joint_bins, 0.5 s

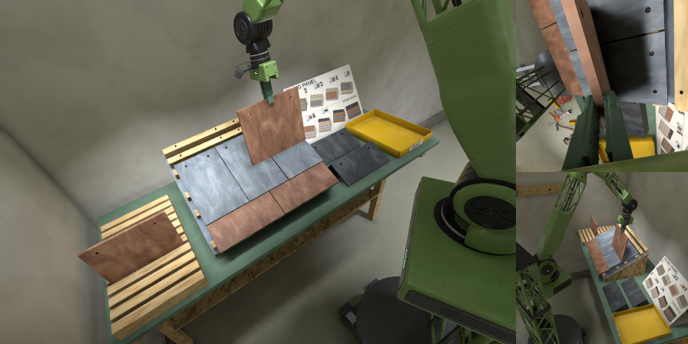R joints 14 25 113 3 51 -78, 681 -147 321, -15 8 -99, 87 -47 -17, 9. Torso joints 721. Camera 260 535 712, 47 -60 -65, -85 -50 -15

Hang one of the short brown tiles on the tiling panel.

134 157 87 130 162 122 0 128
